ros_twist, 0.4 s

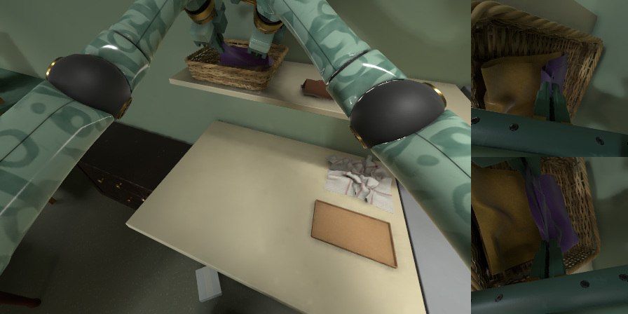R 718 5 1237, 68 14 -72, 73 -23 64, 3. L 748 113 1239, 62 -20 -76, 72 -24 65, 3. Base. Head 6 46. Camera 136 8 1405, 69 7 -72, 10 -99 0

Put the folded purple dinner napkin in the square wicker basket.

right_twist: {linear: {x: -0.026, y: 0.007, z: -0.021}, angular: {x: 0.06, y: 0.18, z: 0.02}}
right_gripper: {position: 0.000}
left_twist: {linear: {x: -0.029, y: 0.009, z: -0.021}, angular: {x: 0.06, y: 0.18, z: 0.02}}
left_gripper: {position: 0.000}
cmd_vel: {linear: {x: 0.000, y: 0.000}, angular: {z: 0.000}}
head: {pan: 0.00, tilt: 0.00}
